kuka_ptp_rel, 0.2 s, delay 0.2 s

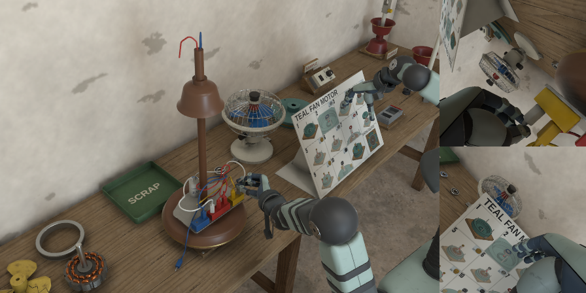R joints 170 19 31 75 59 -49 -41, 500 -242 313, 0 0 -100, 100 0 0, 81, tips 13 -10 103, 18 89 104, 3 90 105, -11 90 102. L joints 163 7 15 126 2 44 -94, 579 147 172, 89 42 -16, -43 91 0, 0, tips 16 -34 105, 20 -48 106, 5 -42 105, -8 -35 50. Torso joints 475. Camera -159 769 1060, 63 -47 -61, -60 -80 0

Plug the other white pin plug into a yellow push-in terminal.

R: PTP_REL {A1 -0.27, A2 -0.17, A3 -0.06, A4 -0.31, A5 -0.08, A6 -0.09, A7 -0.04}
L: PTP_REL {A1 -0.87, A2 -0.03, A3 -0.23, A4 -0.02, A5 -0.50, A6 0.76, A7 -0.45}
L: SET_thumb({thumb_x 0.1, thumb_y -4.6, thumb_z -1.6})
L: SET_index({index_x -0.6, index_y 2.4, index_z -0.7})
L: SET_middle({middle_x 0.0, middle_y 1.6, middle_z -0.5})
L: SET_ring({ring_x 0.0, ring_y -0.4, ring_z -1.0})
